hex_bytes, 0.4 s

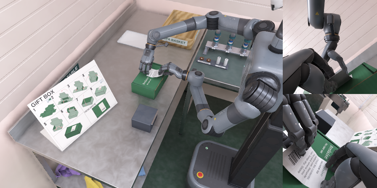R 42 1004 1123, -1 100 -1, -43 -1 -90, 30, tips 17 24 124, 26 70 125, 6 70 125, -15 71 121. L 128 985 1088, -73 61 30, 56 79 -24, 4, tips 17 -34 124, 24 -56 125, 6 -54 125, -13 -56 121. Base. Camera 1099, 0 74 67, 100 0 0

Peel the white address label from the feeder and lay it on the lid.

8008008008008008009DB8008008008008008008008008008008008007FE821800800800800FFF7FF7B88037FE81980180080080080281B801800800800
